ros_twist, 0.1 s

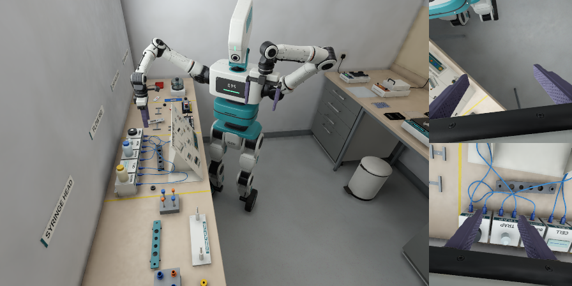R 464 -387 219, 1 0 -100, 83 55 1, 70. L 306 213 409, 0 0 -100, 0 100 0, 128. Base. Camera 1316 442 985, -70 -33 -63, -43 90 2

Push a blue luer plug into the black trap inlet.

right_twist: {linear: {x: -0.070, y: -0.004, z: 0.086}, angular: {x: 0.00, y: 0.00, z: 0.00}}
right_gripper: {position: 0.070}
left_twist: {linear: {x: 0.000, y: 0.000, z: 0.000}, angular: {x: 0.00, y: 0.00, z: 0.00}}
left_gripper: {position: 0.128}
cmd_vel: {linear: {x: 0.000, y: 0.000}, angular: {z: 0.00}}
